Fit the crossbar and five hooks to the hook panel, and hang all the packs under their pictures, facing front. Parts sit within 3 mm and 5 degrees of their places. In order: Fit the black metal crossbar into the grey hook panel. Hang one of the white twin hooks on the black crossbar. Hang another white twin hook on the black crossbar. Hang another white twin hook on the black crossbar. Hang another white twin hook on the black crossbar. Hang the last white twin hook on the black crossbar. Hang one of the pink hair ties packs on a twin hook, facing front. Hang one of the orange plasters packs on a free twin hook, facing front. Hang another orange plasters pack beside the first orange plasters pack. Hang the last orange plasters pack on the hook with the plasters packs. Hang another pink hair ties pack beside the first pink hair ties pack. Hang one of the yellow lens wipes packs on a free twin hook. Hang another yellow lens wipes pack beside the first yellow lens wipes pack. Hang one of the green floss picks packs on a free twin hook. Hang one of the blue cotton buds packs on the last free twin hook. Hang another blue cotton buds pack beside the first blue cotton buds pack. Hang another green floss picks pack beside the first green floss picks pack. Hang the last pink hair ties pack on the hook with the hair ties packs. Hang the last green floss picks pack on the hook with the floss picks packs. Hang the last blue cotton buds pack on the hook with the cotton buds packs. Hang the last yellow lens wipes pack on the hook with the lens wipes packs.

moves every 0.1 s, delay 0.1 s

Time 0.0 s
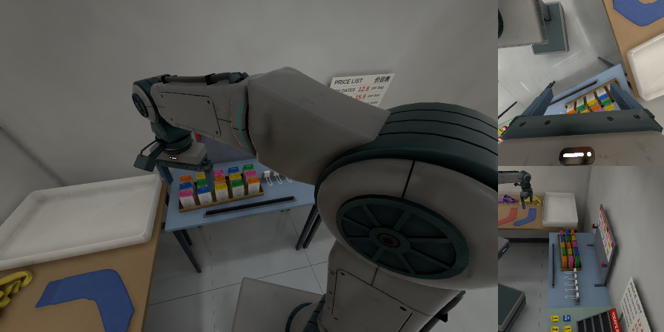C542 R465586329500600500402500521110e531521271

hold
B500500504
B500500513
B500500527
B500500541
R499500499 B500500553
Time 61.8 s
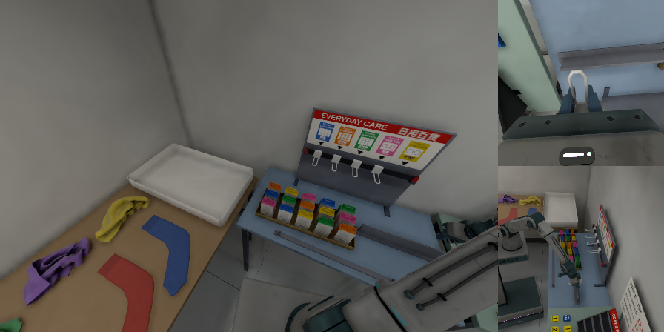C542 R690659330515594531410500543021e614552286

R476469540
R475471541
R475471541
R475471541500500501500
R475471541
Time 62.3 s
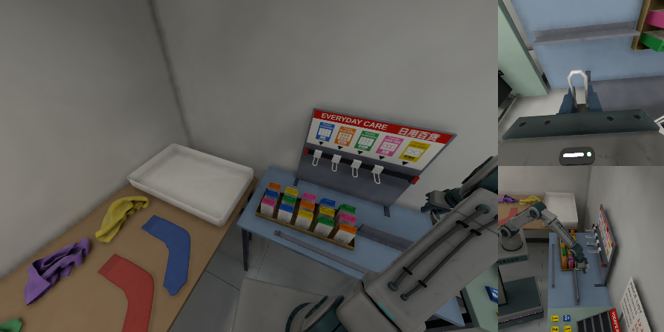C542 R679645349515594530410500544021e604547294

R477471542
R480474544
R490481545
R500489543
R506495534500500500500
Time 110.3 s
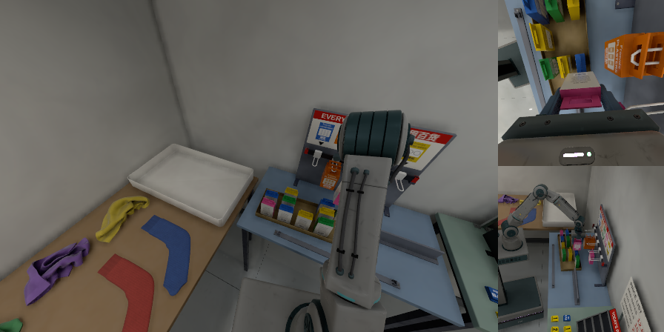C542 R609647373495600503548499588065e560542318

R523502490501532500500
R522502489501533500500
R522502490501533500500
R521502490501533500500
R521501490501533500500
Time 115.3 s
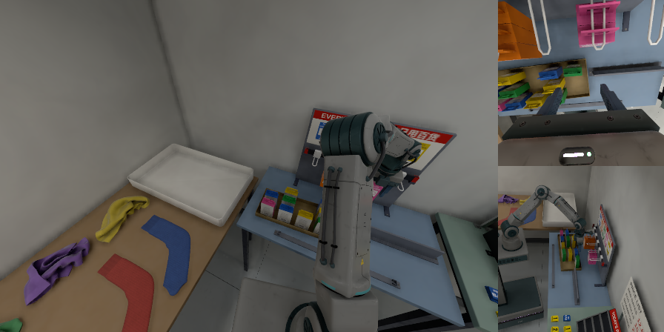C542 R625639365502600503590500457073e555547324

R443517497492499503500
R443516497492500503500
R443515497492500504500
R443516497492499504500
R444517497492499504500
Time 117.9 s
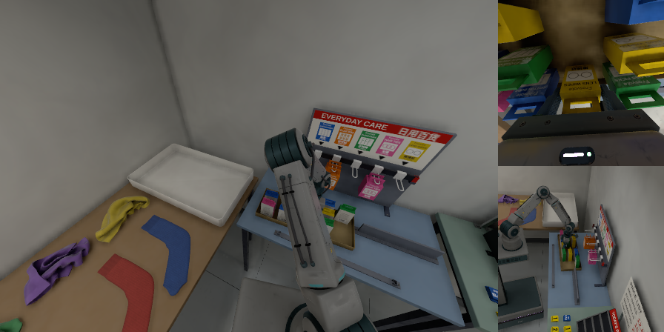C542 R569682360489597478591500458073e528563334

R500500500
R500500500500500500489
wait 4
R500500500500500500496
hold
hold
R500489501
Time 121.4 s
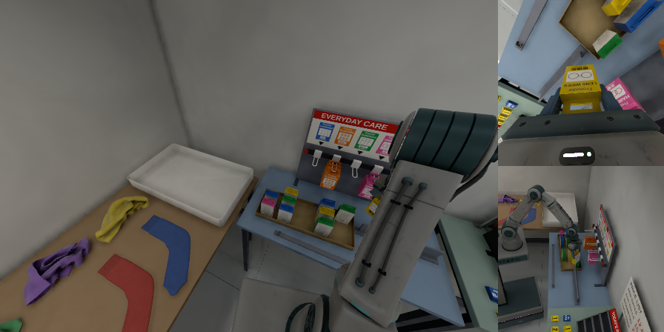C542 R643646353521597511451500587065e580536302

R534502502500466500500
R533501509500469500500
R527501519500477500500
R521501527500484500500
R514501527500490500500
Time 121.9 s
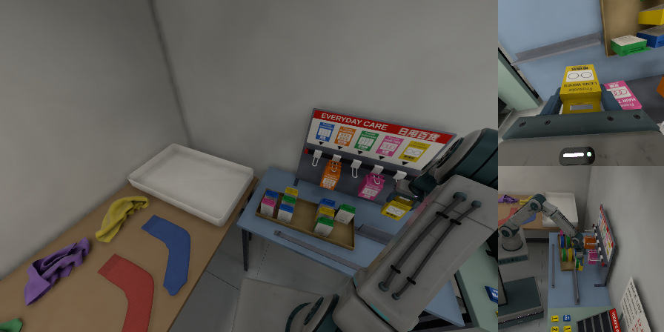C542 R659647357513597520415500553065e595542298

R510501521500494500500
R505500511
hold
hold
hold
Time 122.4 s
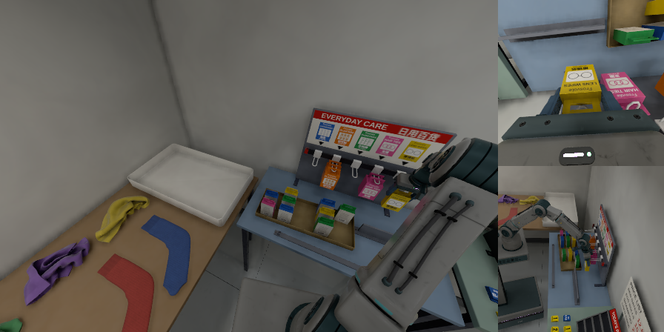C542 R663647366510597521410500544065e600548302

R501503503
R502506506
R504506510
R506504513
R509502517
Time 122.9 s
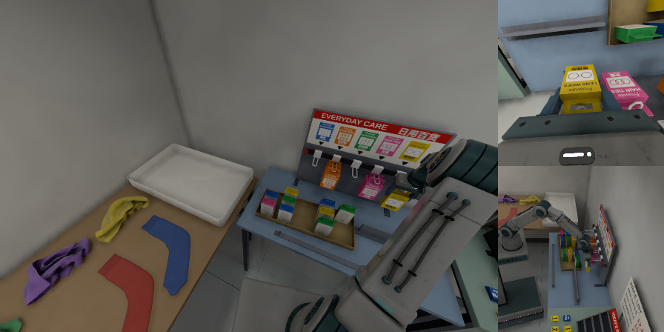C542 R664649368510597521410500544065e601550304

R510502520
R510502522
R510502522
R510502520
R509503518
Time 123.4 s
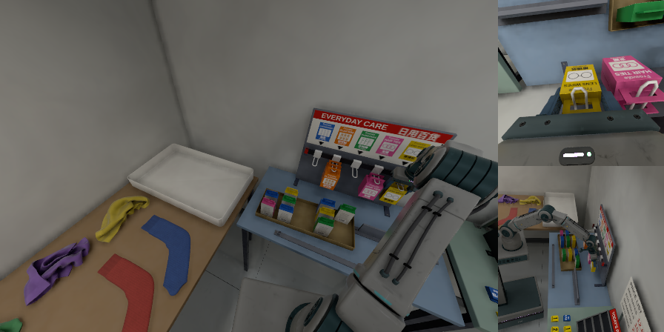C542 R669650378510597521410500544065e604559310

R507504514
R505504510
R502502505
hold
hold
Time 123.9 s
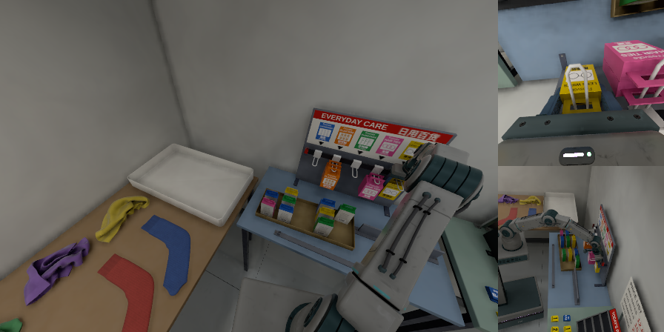C542 R672652385510597521410500544065e607567315

hold
R500500500500499500514
hold
R500500500500500500500
hold
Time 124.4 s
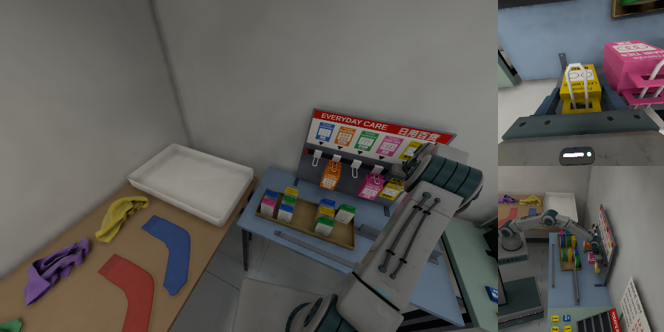C542 R673652385510597521410500544079e607567315

hold
hold
R498491495
R496482490
R493471484
R489467478
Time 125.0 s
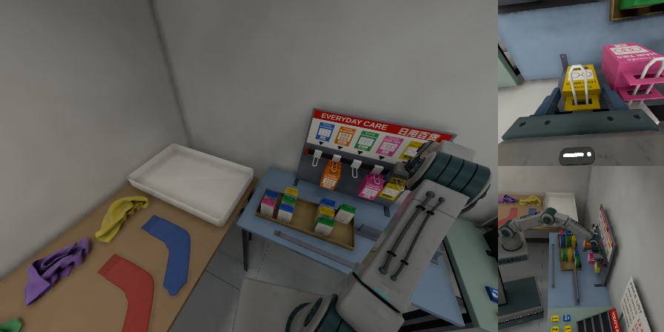C542 R671647382511597521410500544079e606564313

R485472469
R480482460
R473494456499500501500
R466501460498499501500
R458508474495499502500
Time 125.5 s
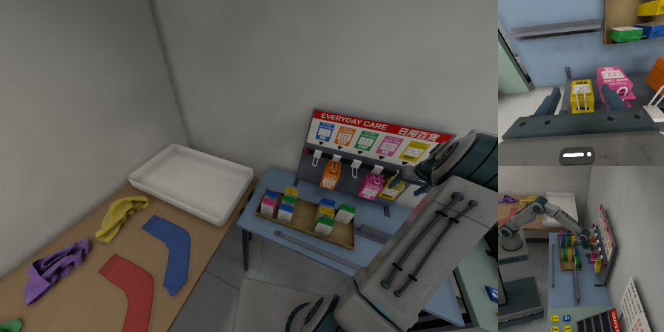C542 R661637364510597521410500544079e597545300

R451512489493499503500
R447515502491498504500
R446515507491498504500
R447516508491498504500
R447516508491499504500
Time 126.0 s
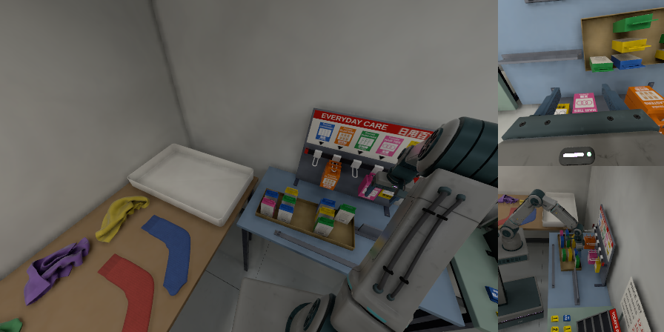C542 R635644361505600508409501541079e585538300

R447515509491499504500
R447515509492498504500
R447516508492498504500
R450518507492498504500
R460526506493499504500
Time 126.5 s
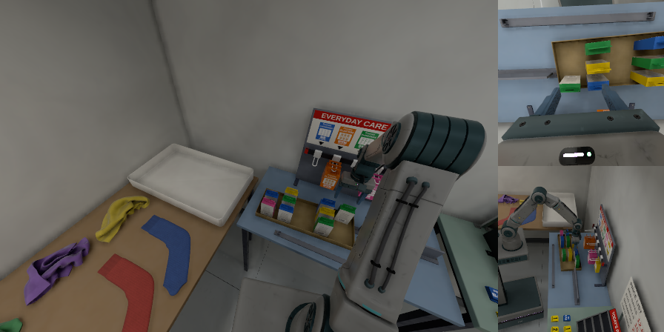C542 R607652365498600493408501539079e576539309

R472533505495499503500
R485530503
R494522501
R500511499
hold
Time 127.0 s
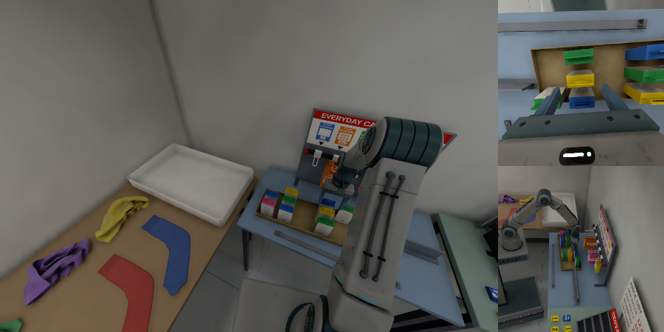C542 R597666367495599487407500537079e574546318

hold
hold
R500500500
hold
R500504500
R499511499
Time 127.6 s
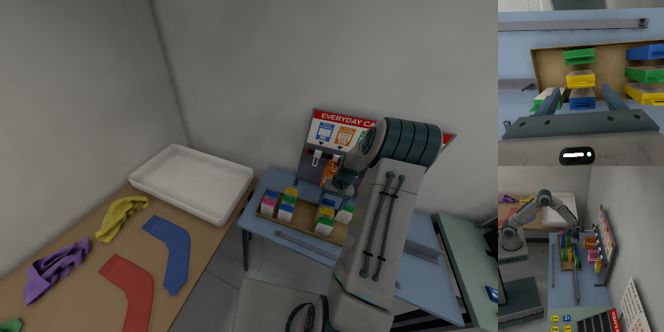C542 R597666367495599487407500537079e574546318

R499519499500501500500
R499523499
R500523498
R500521498
R500519498
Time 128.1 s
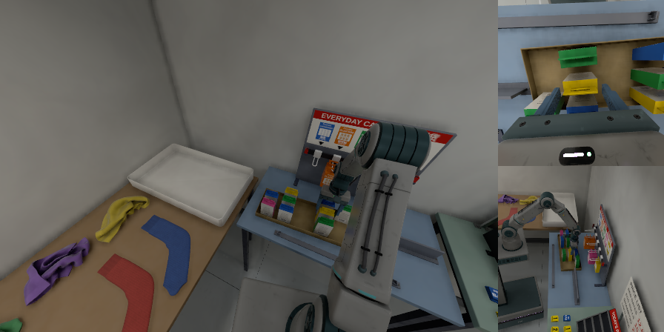C542 R597676366494599487408500538079e576551322

R499517498
R499512499
hold
hold
R500499500500500500483
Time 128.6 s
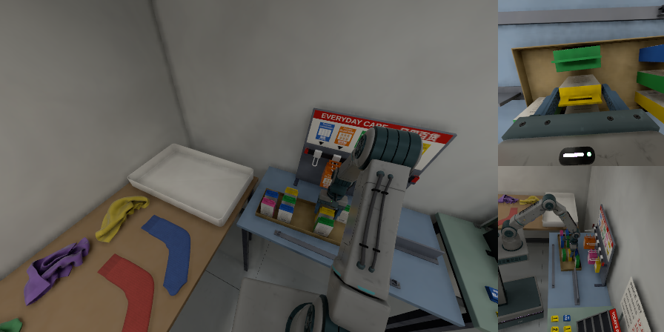C542 R596683366494599487408500538079e577555325

hold
hold
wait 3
R500490500
R500477500500501500500
R500462500500506500500
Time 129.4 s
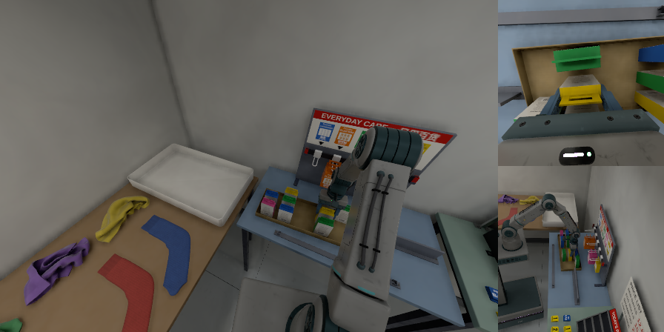C542 R596681366494599487408500538065e577554324

R500451500500513500500
R500445501500519500500
R501444500500524500500
R507451499499529500500
R513461497499533500500
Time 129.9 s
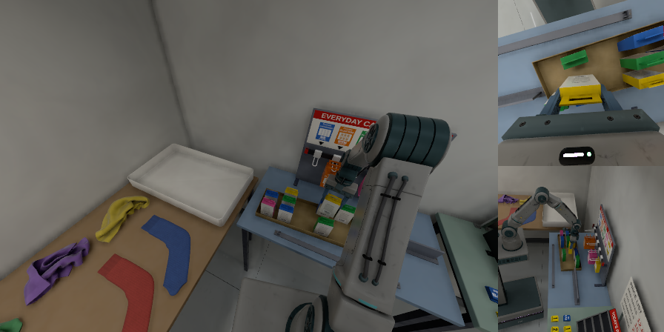C542 R597657366492599490421500561065e571541313

R520475495500535500500
R525487494500535500500
R528497492500534500500
R530502493500534500500
R530503492500534499500
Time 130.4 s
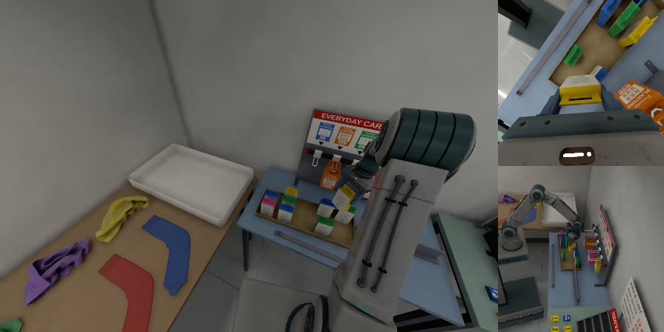C542 R607645363487599496471500596065e571537308

R530502492500535499500
R529502493500535500500
R529502493501534500500
R528502493500534499500
R527502493500535499500
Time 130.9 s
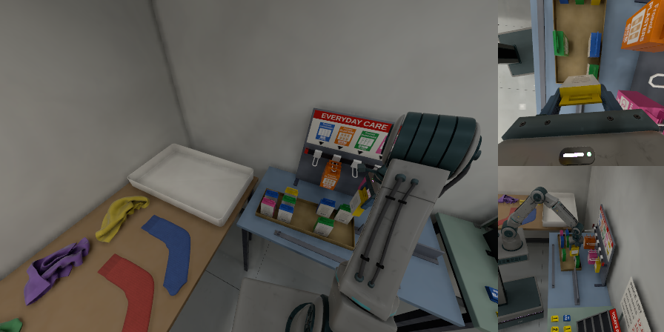C542 R622646359487599504533500594065e575539309

R526502493500534500500
R527502493500534500500
R526502493500534499500
R525502494500535499500
R524501494500535500500
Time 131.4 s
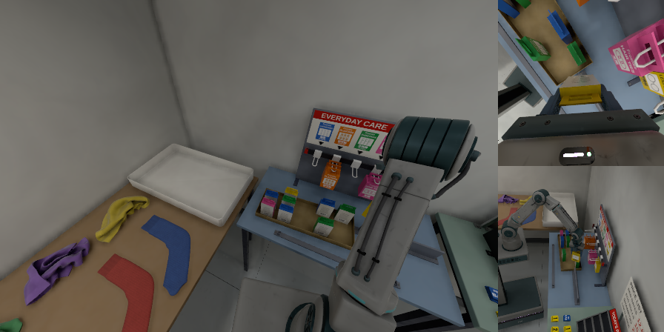C542 R636647356492599511582500557065e578541311

R525501493500534500500
R525502493500534499500
R525502494500534499500
R525502498500534500500
R526502505500531500500
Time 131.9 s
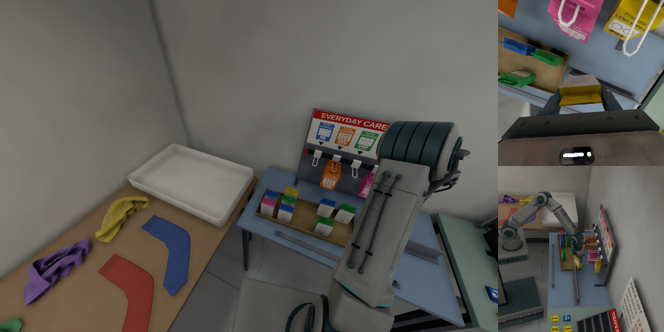C542 R651648352501599513600500491065e580547316

R524502517500524499500
R520501526500517499500
R515501526500511500500
R511500521501506500500
R506500511501503500500
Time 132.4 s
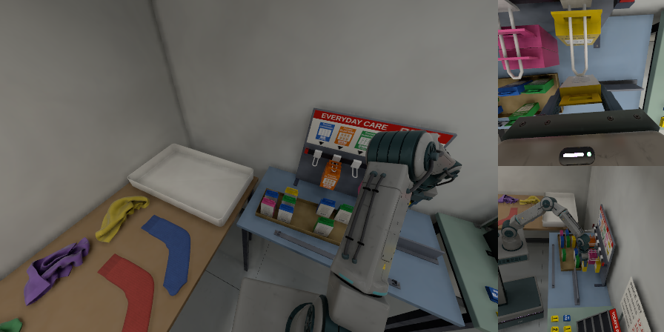C542 R661649362505599511591500458065e584557324

hold
hold
hold
hold
R501500504
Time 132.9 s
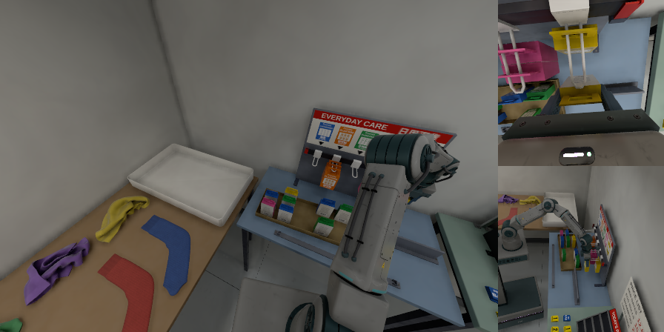C542 R662649364506599512590500456065e584558324

R503500507
R504501509
R505501510
R506501513
R507501515
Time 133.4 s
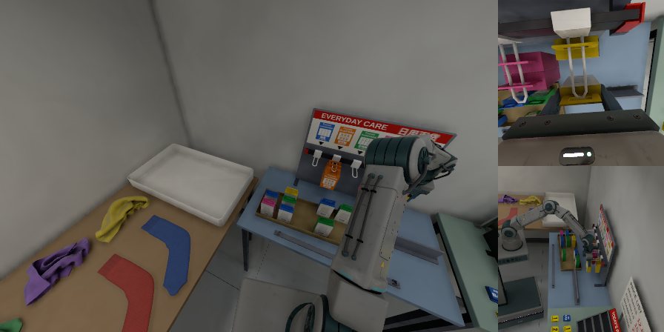C542 R664649368506599512590500456065e586561326

R507503515
R506504513
R505504510
R504503508
hold
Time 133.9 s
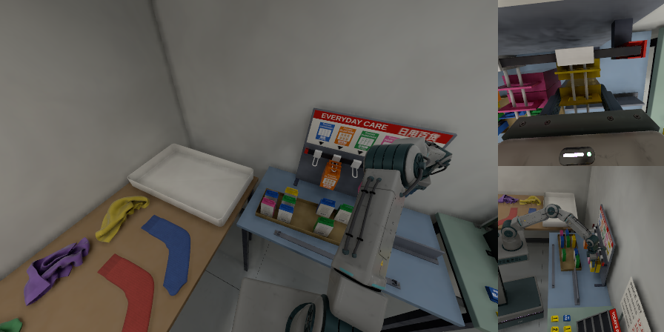C542 R667651374506599512590500456065e589567328

hold
R500499500
hold
R500500500500500500514
R500500500
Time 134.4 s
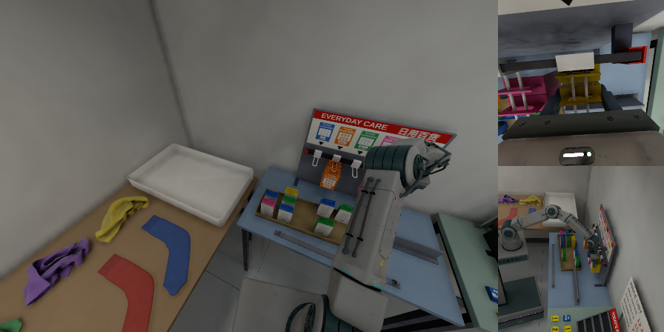C542 R668651375506599512590500456076e590568328

hold
hold
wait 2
R498492496
R496482491
R493472485
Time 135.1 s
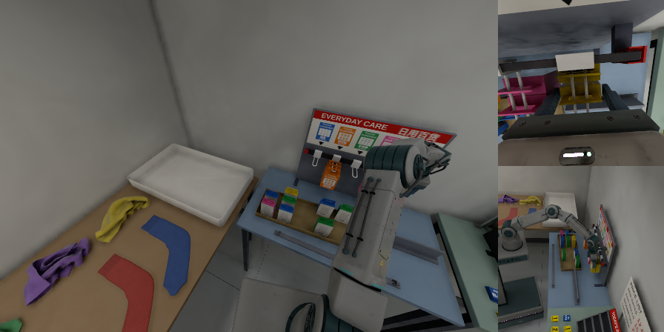C542 R667650375506599512590500456079e589567328

R490468480
R485473471
R479482464499500500500
R468495468497500501500
R458506478495499502500
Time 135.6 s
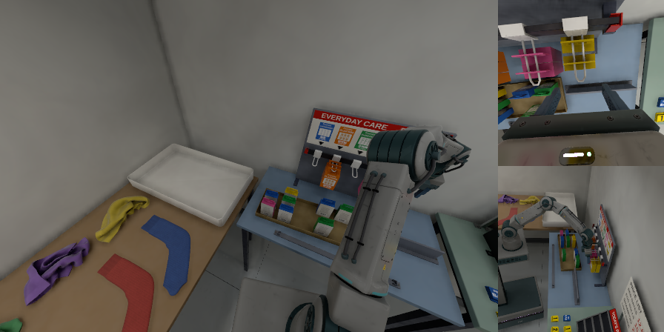C542 R661637362506599512590500456079e581552321

R451513488493498503500
R449514494492498504500
R448514497492498504500
R447515499492498503500
R447515499492498503500
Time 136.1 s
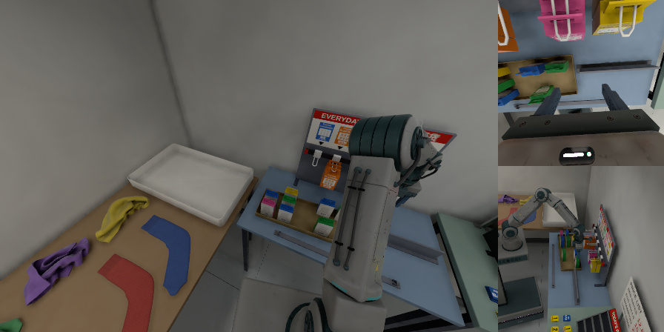C542 R636643356501600501591500459079e566545320

R448514498491498504500
R448514498492498504500
R448515498492498504500
R448516498492498503500
R451518498492499503500
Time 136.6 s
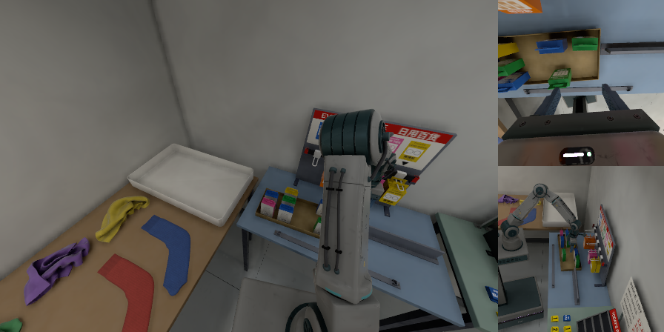C542 R609650355495599487593499462079e551544321

R462525498494499503500
R474531498496499502500
R487530499
R495522500
R500511500
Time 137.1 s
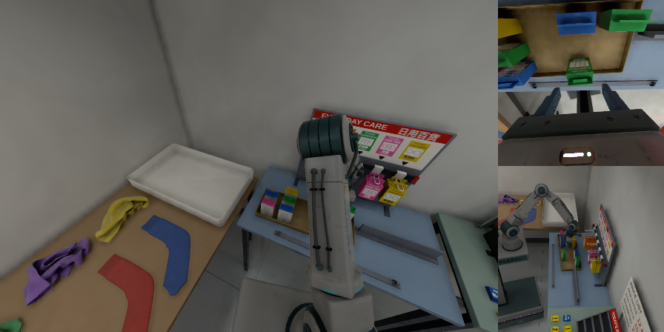C542 R591664354492597477593499464079e543549327

hold
hold
hold
R499507499
R499516497500500501500
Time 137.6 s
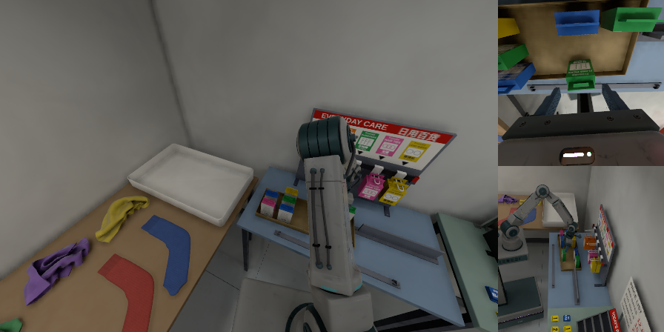C542 R591667354492597477593499464079e544551329

R499521496
R500522496
R499522496
R498520497
R499517497
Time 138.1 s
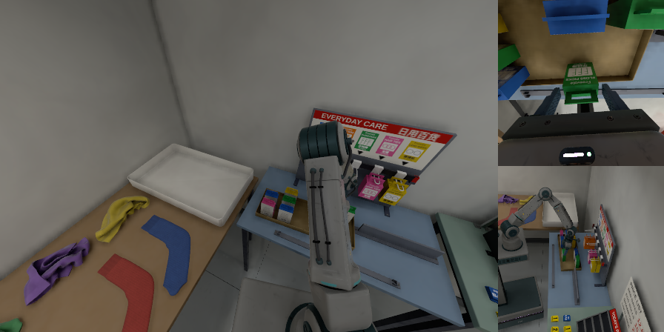C542 R590679352491597477593500464079e546557333

R499514498
R499509498
hold
hold
R500499501500501500483
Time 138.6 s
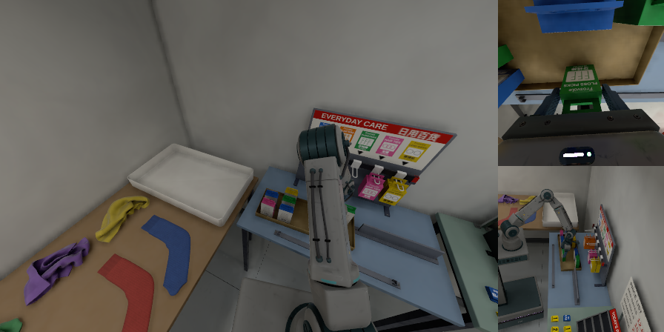C542 R590683352491597477593500464079e547559335

hold
R500500500
hold
R501500500500500500496
R501500500
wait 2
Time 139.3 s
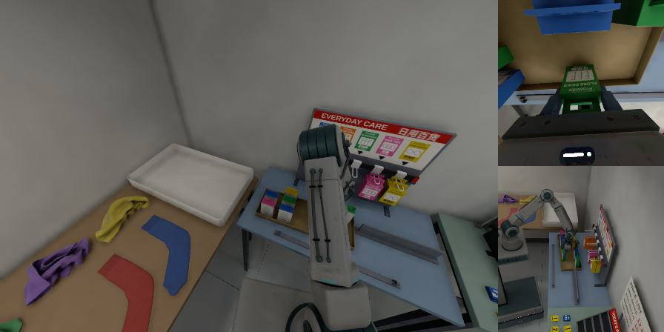C542 R590682352491597477593500463065e547559335

R500490500
R500478500500498500500
R500463500500494500500
R500454500500489500500
R501447500500483500500
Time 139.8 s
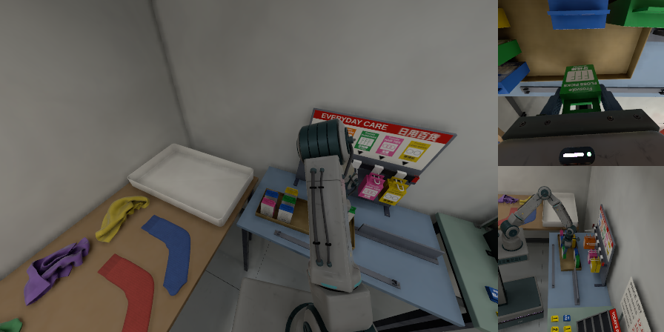C542 R590672352492597477595500469065e545554331

R502445500500478500500
R504449502500473500500
R507457504499469500500
R510470506499467500500
R512482508500467500500
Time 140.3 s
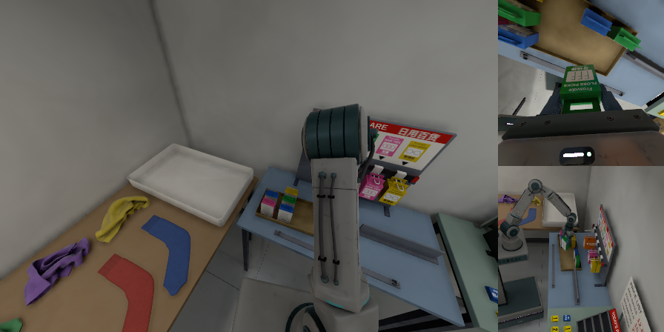C542 R593646353503597476599500515065e542539316

R514493509500467500500
R514499510500467500500
R514502510500466500500
R514503510500466500500
R514503510500467500500
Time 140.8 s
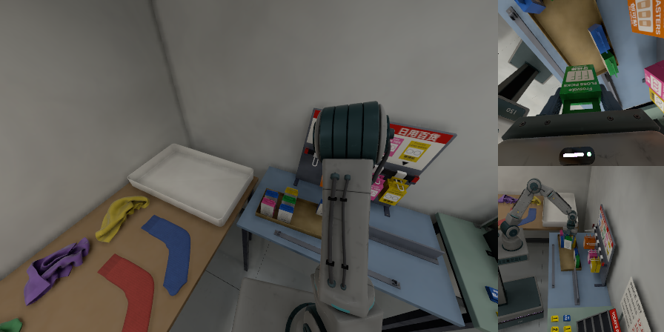C542 R601644358518597483568500573065e546536312

R514503510500467500500
R513502510501466500500
R512502510501466500500
R511501510500467500500
R511502510500467500500
